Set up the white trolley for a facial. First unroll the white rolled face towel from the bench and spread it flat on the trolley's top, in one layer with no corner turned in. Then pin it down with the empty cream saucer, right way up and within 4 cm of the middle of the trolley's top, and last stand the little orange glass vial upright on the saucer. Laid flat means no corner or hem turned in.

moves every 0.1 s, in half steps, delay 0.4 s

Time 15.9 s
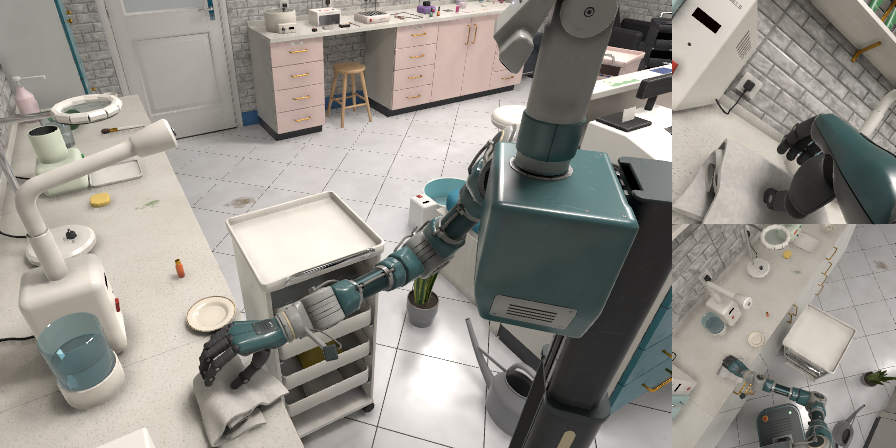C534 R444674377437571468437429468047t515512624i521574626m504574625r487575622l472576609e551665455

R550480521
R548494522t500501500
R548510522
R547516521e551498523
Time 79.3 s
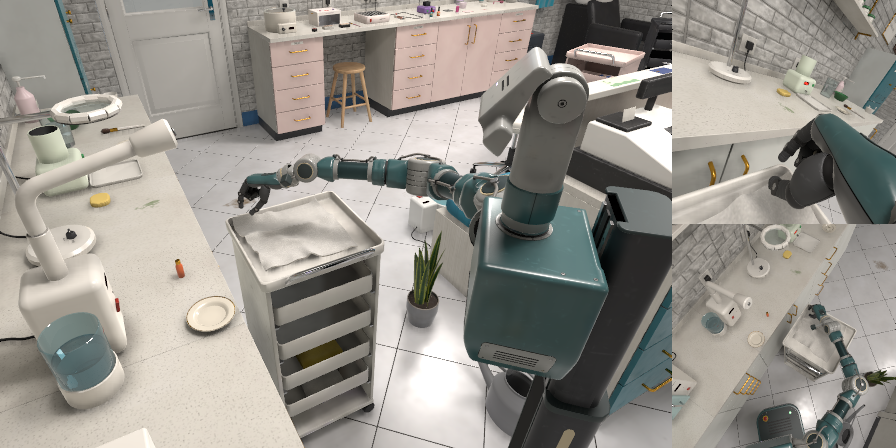C534 R434677525454588488416460536010t515529625i515564626m507544574r490540566l478539560e556640503

R538506454478532494500t500503499i500496499m500500499r500500499l500500499
R535508453474530495500t500499501i500502501m500500501r500500501l500500501
R533510454474530495500t500501500i500499500
R533510454474528495500t500504499i500497499m500500499r500500499l500500499
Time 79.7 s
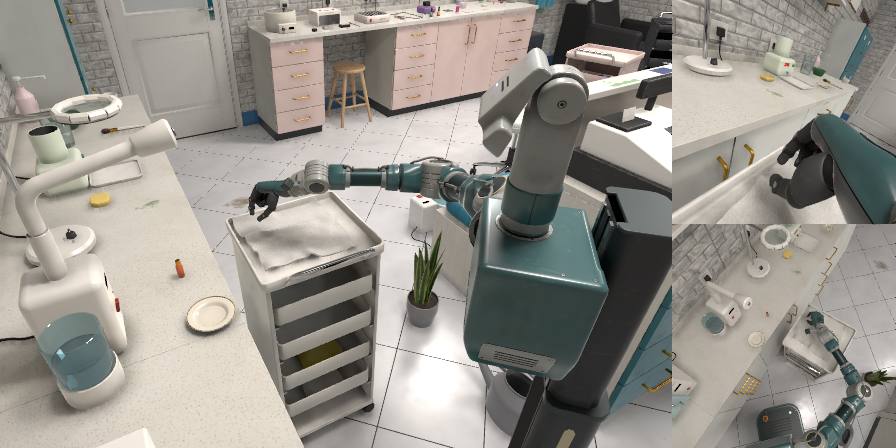C534 R442677517453587489426467559003t515533624i516559624m507544574r490540565l479539559e566643504

R532508453475526496500t500503500i500499500m499500500r500501500l501500500
R528508460479522496500t500502500i500499500l500500499
R521506469484518496500t501504499i501496499m500500498r500500498l500500498
R511504479491510496500t500498501i500502501m500500501r500500501l500500501
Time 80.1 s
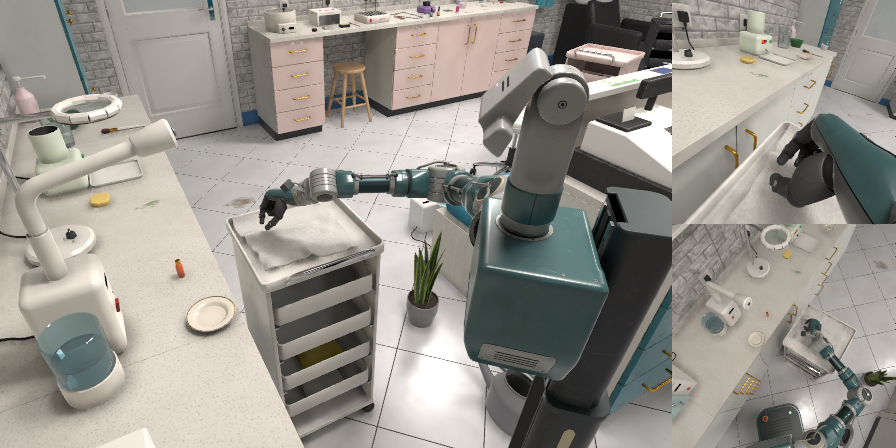C534 R450679507452586483443484580003t515533624i516558625m507544574r490540566l479539560e570647503

Rt500502500i500498500m501500500r500499500l501500500
R502500496t499499501i499503501m500500502r500500502l500500501
R502498499500500500500t500502499i500498499m500499500r501500500
Rt500499501i500502501m500500501r500500501
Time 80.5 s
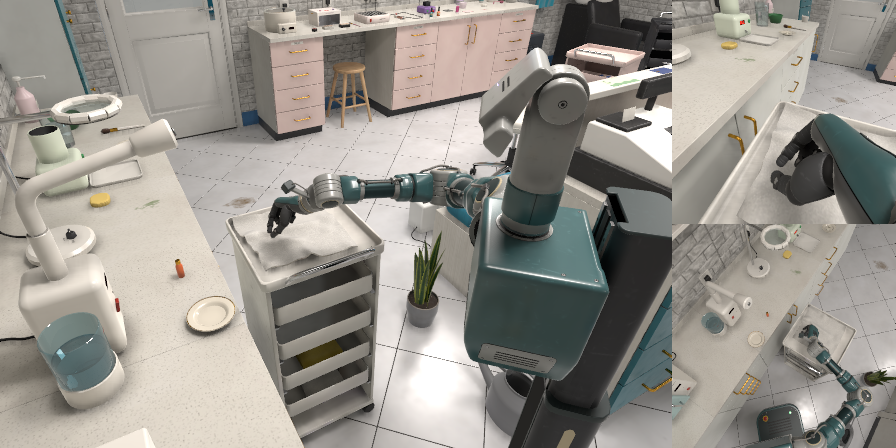C534 R454680500451585479454495589000t516537623i517555624m506544573r490540565l478539558e571649502

R500510488
R501530474r499500500
R501552467
R500566472
R500568481
